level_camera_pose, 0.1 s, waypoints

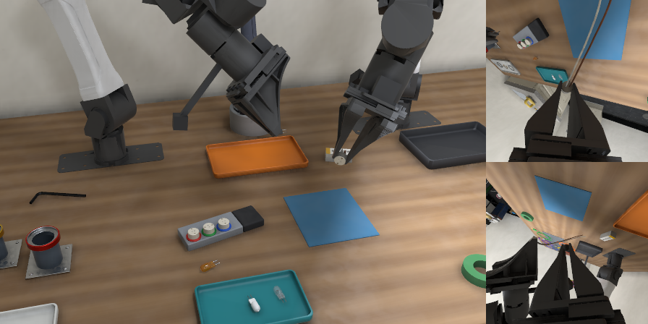R 42 364 680, 70 71 -10, -35 47 81, 8. L 141 372 617, -43 83 -35, 90 36 -25, 16. Camera 1301, -1 53 85, 100 1 0
R510591420570571490465547581008 L535593404457583465590536475016

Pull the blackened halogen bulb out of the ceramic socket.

R507594433567574491475533591003 L535599396478584451598520491012
